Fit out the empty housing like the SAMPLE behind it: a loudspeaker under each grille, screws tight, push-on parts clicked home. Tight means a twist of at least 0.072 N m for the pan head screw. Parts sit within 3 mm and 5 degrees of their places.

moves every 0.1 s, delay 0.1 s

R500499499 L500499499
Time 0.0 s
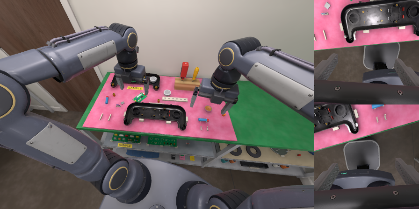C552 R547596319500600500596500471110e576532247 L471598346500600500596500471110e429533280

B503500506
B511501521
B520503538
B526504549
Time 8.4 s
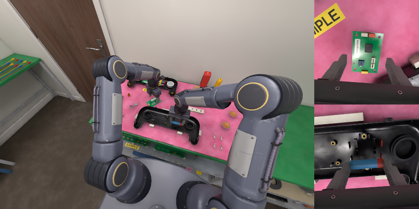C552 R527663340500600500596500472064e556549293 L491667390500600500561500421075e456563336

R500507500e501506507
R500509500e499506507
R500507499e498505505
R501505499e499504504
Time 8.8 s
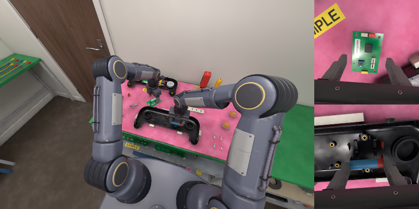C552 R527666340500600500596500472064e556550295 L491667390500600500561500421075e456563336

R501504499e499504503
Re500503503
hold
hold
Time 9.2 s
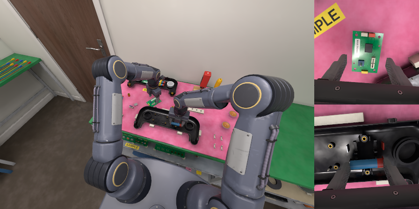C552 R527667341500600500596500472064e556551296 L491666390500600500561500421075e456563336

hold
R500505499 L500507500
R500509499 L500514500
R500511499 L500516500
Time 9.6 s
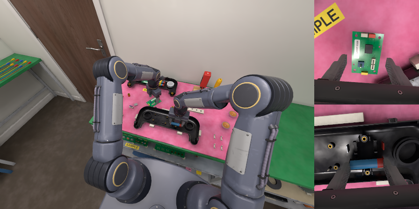C552 R527668341500600500596500472064e556551296 L491669391500600500561500421075e456564337

R500510499 L500513499
R500509499 L500509499
R500510499 L500505500
hold
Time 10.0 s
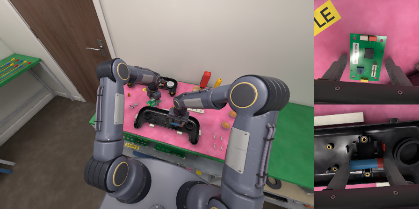C552 R527669341500600500596500472064e556552297 L491674391500600500561500421075e457567339

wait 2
R500505499
R500501499500500500510 L500500499500500500484
R500500499500500500507
hold
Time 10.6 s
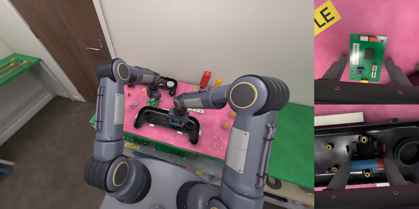C552 R527669341500600500596500472064e556552297 L491674391500600500561500421075e457567339

L500500499
hold
hold
R501498499 L501498498
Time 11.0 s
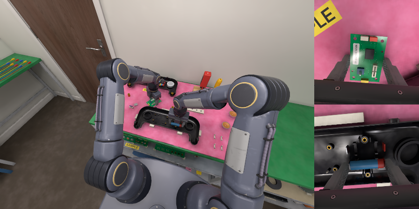C552 R527669341500600500596500472071e555552297 L491674391500600500561500421063e457567339

R501493499 L501490499
R502488499500500500490 L501481499
R509488500 L501476497500496500500
R519490503 L501476494500491500500
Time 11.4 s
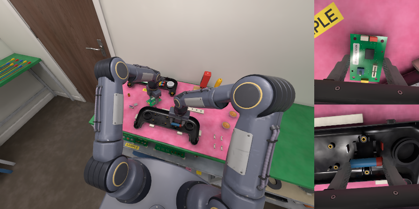C552 R528666341500600500596500472061e556551295 L491669390500600500562500422063e457565337

R535492506 L502478491500486500500
R546492508 L504481488500482500500
R552493509 L504486487500481500500
R554495510 L504491487500481500500
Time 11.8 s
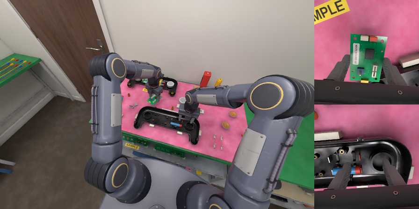C552 R544663344500600500596500472061e565549292 L492661386500600500578500438063e457559332

R553498510 L504496487500481500500
R552500510 L503499488500481501500
R552501510 L503501487500481500500
R552502509 L504501487500481500500
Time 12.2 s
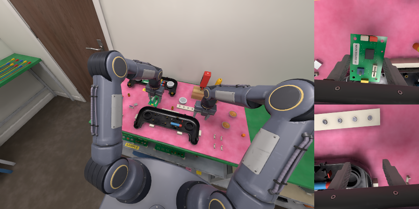C552 R568662349500600500596500472061e576551290 L494659381500600500593500463063e459554328

R551503509 L503501488500481500500
R551503510 L503501487500481500500
R552503510 L503501487500481500500
R552504509 L504501487500481500500
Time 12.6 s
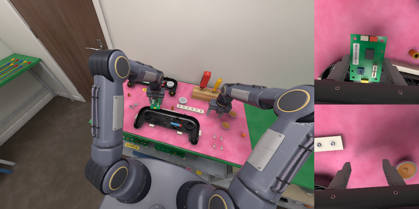C552 R590663353500600500596500472061e586556290 L495660376500600500600500491063e462552325

R551504510 L503501487500481500500
R550503510 L503500487500481500500
R548502509 L503500487500481500500
R544502508 L503499487500481500500
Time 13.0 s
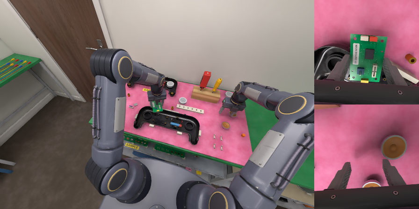C552 R613665357500600500596500472061e595565292 L497661371500600500598500520063e465549322

R532502506 L503498488500480500500
R519502503 L503498487500481500500
R508501501 L502498487500481500500
L502498487500481500500
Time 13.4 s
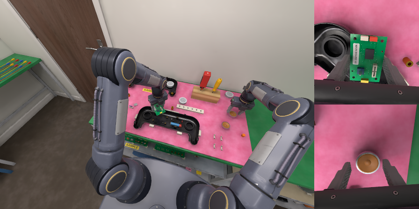C552 R625666360500600500596500472061e600573294 L498660365500600500588500548063e468547318

L503498487500481500500
L503498487500481500500
L503498487500481500500
L503499488500481500500
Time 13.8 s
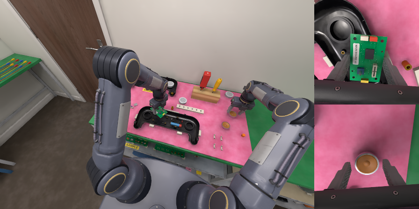C552 R625667360500600500596500472061e600573294 L500660360500600500570500571063e471544314

L503502488500480500500
L503504487500481500500
L502508488500482500500
L502512489500483500500
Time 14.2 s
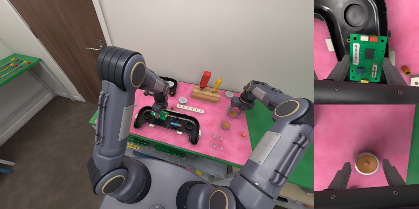C552 R625666360500600500596500472061e600573294 L501661355500600500546500589063e475543311

L502515492500487500500
L500515495501491500500
L499509497500495500500
hold
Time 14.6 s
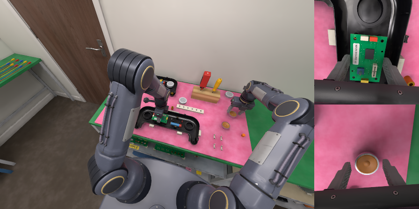C552 R625667360500600500596500472061e600573294 L502668352499600500530500595063e480545311

L499500499500500499500
hold
hold
hold
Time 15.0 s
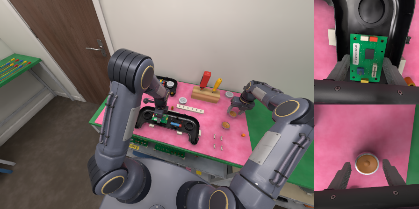C552 R625666360500600500596500472061e600573294 L502668352500600500529500596063e480545311

hold
hold
R498498500
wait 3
R500503498 L499500499
R501506497 L499502499
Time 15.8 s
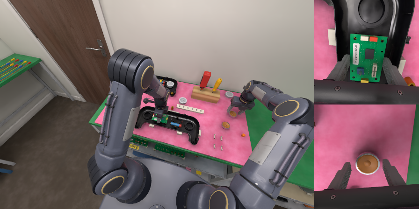C552 R625667360500600500596500472061e600573294 L502668352500600500529500596063e480545312

R500508497 L499504499
R499506498 L500505500
R499503499 L499505500
L499504499
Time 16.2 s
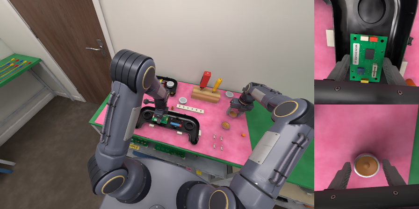C552 R625669359500600500596500472061e600574294 L502670352500600500529500596063e481546312

hold
R499499499
hold
hold
R499499499500500500486 L499500500500500500510
L499500500500500500507
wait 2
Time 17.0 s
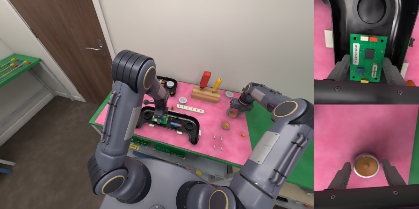C552 R625670359500600500596500472061e600574295 L502671352500600500529500596063e482547313

hold
hold
R499497499 L499492499e495497498
R499492499 L499480499e491491491
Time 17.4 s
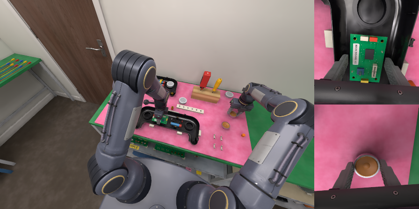C552 R625670359500600500596500472049e600574295 L502671352500600500529500596070e482547313

R494488499500499500500 L495476501500499500506e488489490
R485487499500497500500 L488480506
R472487500500495500500e494487496 L476486513500498500500
R458488499500492500500 L464492520500496500500
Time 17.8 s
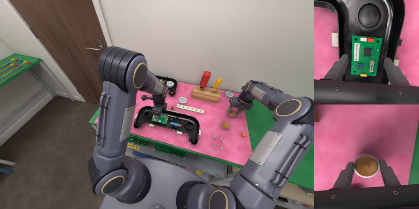C552 R621665359500600500597500474049e599571294 L498662354500600500528500596070e476543310

R448488499500489500500 L456496524500495500500
R445490499500489500500 L454499526500495500500
R446492499500489500500 L455501526500496500500
R447493498500489500500 L456503525501496500500
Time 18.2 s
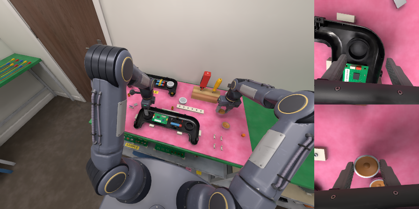C552 R600661359500600500599500489049e593563292 L480661365500600500521500598076e468543314

R447493498500489500500 L455504525501496500500
R447493498500489500500 L455504526500495500500
R448494499500489501500 L456505525500495500500
R447494499500489501500 L455505525500496500500
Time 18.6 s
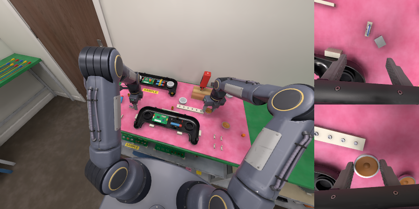C552 R577659359500600500600500506049e585558293 L461663377500600500515500599076e459547321

R447495498500489500500 L456505525500496501500
R446495498500489500500 L455504526501495501500
R448496498500489500500 L458504524501496500500
R448497498500489501500 L461504522501496500500
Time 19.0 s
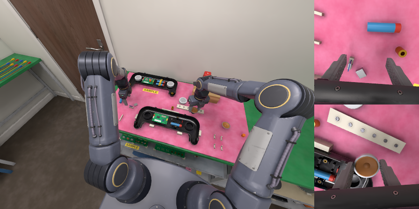C552 R554657359500600500597500523049e575556296 L442665388500600500508500600076e452554328

R447498498500489501500 L468503518500497500500
R449498499500490500500 L479502511500498500500
R447499498500489500500 L488501506
R447499498500489500500
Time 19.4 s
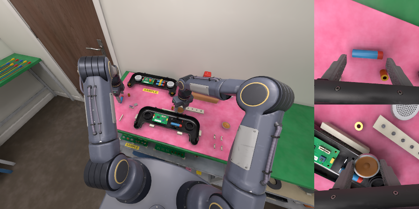C552 R531656359500600500592500538049e565556300 L430667395500600499504501600076e445561334

R449500498500489500500
R449502499501489501500e474513511 L501499499
R449504499501489501500e473515511
R449505498500489500500e468517511
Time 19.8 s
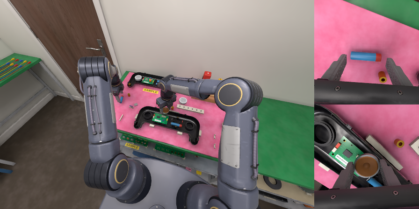C552 R507657359500600500584500554049e552560304 L429667396500600500504500600076e445562334

R451507498500490500500
R455509498500491500500
R462508499501492501500
R474508498501494501500
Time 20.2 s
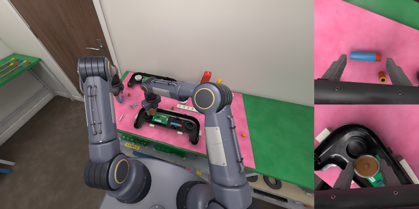C552 R486661358500600499575500566049e538568308 L429667396500600500504500600076e445562334

R487505499
R496502499500499500500
hold
hold
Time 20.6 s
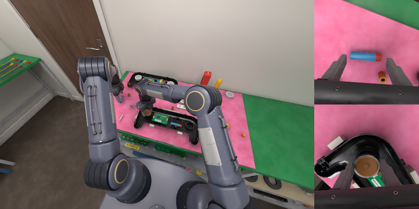C552 R481663358500600500573500569049e533571309 L429667396500600500504500600076e445562334

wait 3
R502499498 L502499498
hold
L501498499
hold
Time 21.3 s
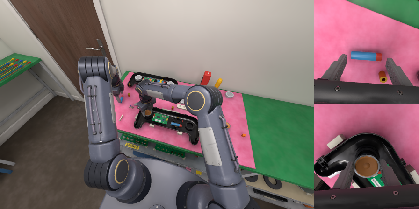C552 R481663358500600500573500569049e533571309 L430667395500600500504500600076e445562334

hold
R500501500 L500503498
R499503501 L500507498
R499505500 L500507498
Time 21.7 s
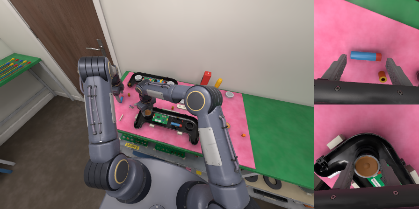C552 R481663359500600500573500569049e533571309 L429667395500600500504500600076e445562334

R500507499 L501504499
R501507499 L501502499
R501507499 L501502499
R501506499
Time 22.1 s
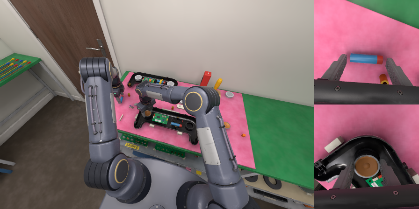C552 R481666359500600500573500569049e532573310 L429670395500600500504500600076e445563335

R501504498 L501500499
R500502498
R500500499
hold
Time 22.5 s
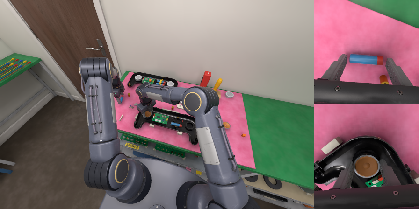C552 R481668359500600500573500569049e532574311 L429671395500600500504500600076e445563335

hold
R501500499500500500507 L500499499500500500477
hold
hold
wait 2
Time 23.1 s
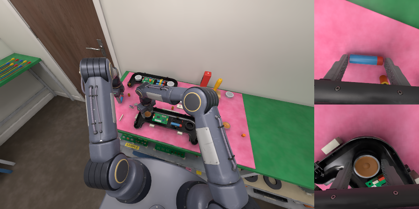C552 R481669359500600500573500569056e532574311 L429671395500600500504500600065e445564335

hold
R500495498 L501496498
R500488498 L501492498
R505486498500501500505 L504489497501503500500
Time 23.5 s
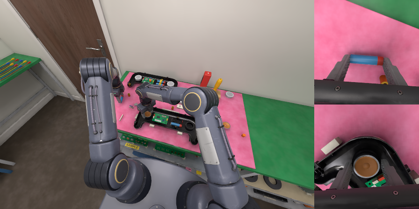C552 R481668359500600500573500569056e532574310 L429670395500600500504500600064e445563335

R515489497 L511488494500509500500
R530492495500503500500 L522488490500515501500
R544494492500505500500 L532487485500518501500
R553494491500507500500 L539488481500519500500
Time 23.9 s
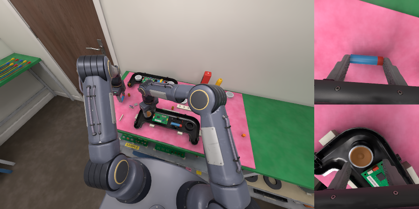C552 R488663358500600500574500567061e537569309 L434666393500600500517500599064e447559332

R555494490500507500500 L540489480500519500500
R554496490500506500500 L539491480500519500500
R554497491500506500500e538487489 L540492480500519500500
R554498491500507500500 L540493480499519500500
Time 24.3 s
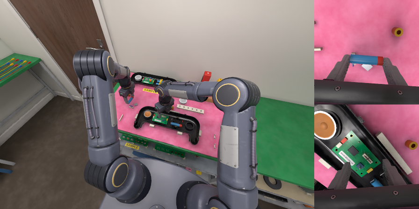C552 R511662354500600500581500559061e553560304 L451662385500600500545500589064e452551325

R555499491500507500500 L541493480499519500500
R555499490500506500500 L540493481500519499500
R554499490500506500500 L539494481500519499500
R555499491500507500500 L540495480500519500500
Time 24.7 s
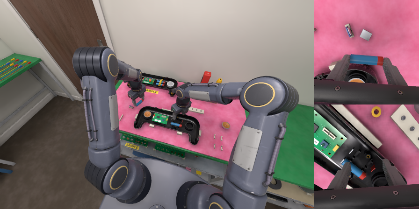C552 R534661350500600500586500551061e568555298 L468659377500600500568500573064e456547320

R553500491500506500500 L540496481500519500500
R553501491500506499500 L539497481500519500500
R555501490500507499500 L539498480500519500500
R555501490500507500500 L540499480500519500500
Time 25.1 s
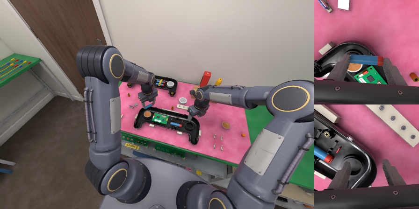C552 R558662347500600500591500542061e580553290 L485658369500600500587500550064e461545317

R555503491500506500500 L540500481500519500500
R554504491500506500500 L540502481500519499500
R553504491500507500500 L540503481500519499500
R552505491500507500500 L539504480500519500500
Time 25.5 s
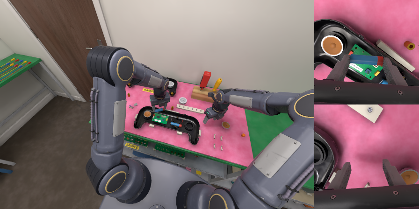C552 R582663343500600500594500533061e590553284 L503658361500600500597500523064e468545316

R548506492500506499500 L539504481500519500500e517507503
R539505493500504499500 L538505481500519500500
R526504495500503500500 L535506482500519499500
R513502497500502500500 L528507486500517499500
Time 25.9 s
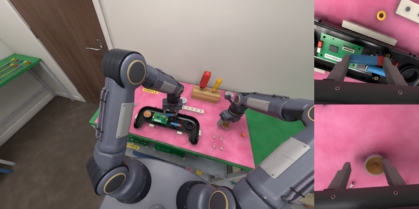C552 R602666339500600500597500525061e597556280 L520660352500600500600501494064e476547316

R505500499 L519507491500515500500
L509505495500511500500
hold
L499500499
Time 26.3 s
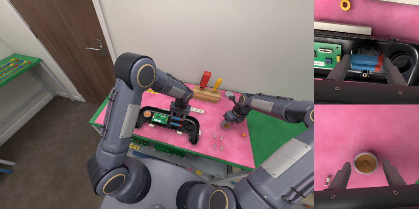C552 R606666339500600500597500523061e598557279 L529663348500600500596500472064e481550317

hold
L499499499
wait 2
R497499500 L498499500
hold
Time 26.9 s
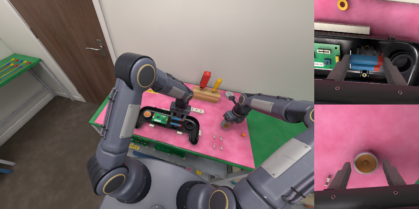C552 R606666339500600500597500523061e598556280 L529663348500600500596500471064e481550317

hold
hold
L499504500
L499508501500501500500
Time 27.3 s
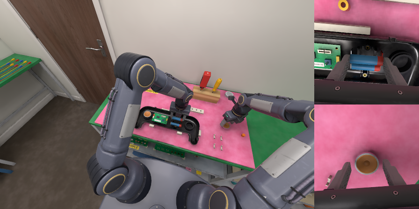C552 R606666339500600500597500523061e598556280 L529663348500600500596500471064e481550318

L499508501
L499506500
L499505499
L499504499
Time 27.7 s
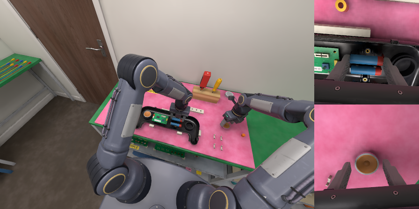C552 R606666339500600500597500523061e598556280 L529667348500600500595500470064e483552319

L499502499
hold
hold
R499503499 L498505499
R499506498 L498509499
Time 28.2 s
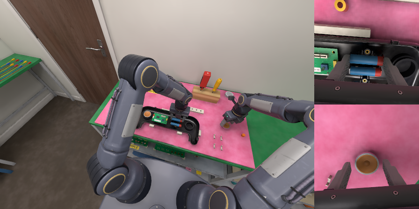C552 R606667339500600500597500523061e598556280 L529668349500600500595500470064e483552319

R500507498 L498511499
R500506499 L498511499
L498509499
R499501500 L498510499
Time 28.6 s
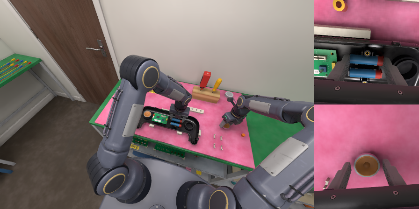C552 R606670339500600500597500523061e599558281 L529669349500600500595500470064e484553320

R499500500
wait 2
L498505499
R499499500500500500486 L498501499500500500510
L498500499500500500507
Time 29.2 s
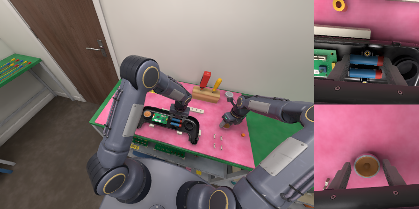C552 R606670339500600500597500523061e599558282 L529669349500600500595500470064e484553320

R499498499
hold
hold
hold
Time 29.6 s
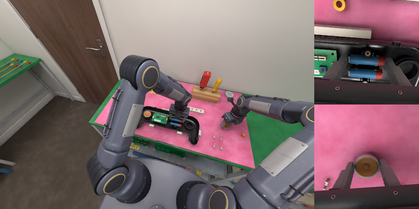C552 R606670339500600500597500523049e599558281 L529670349500600500596500470072e484553320

L500497499
R499496499 L500490499
R498492499 L500482500500501500497
R491489499500498500500 L501481507500506500500
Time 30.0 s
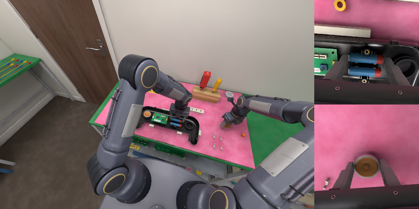C552 R606669338500600500597500523049e599558281 L529667348500600500595500470068e483552319

R481489499500495500500 L504485516500512500500
R468487500500492500500 L509490528500516500500
R457486500500489500500 L514494537500518500500
R453485499500488499500e487491500 L515499541500519500500
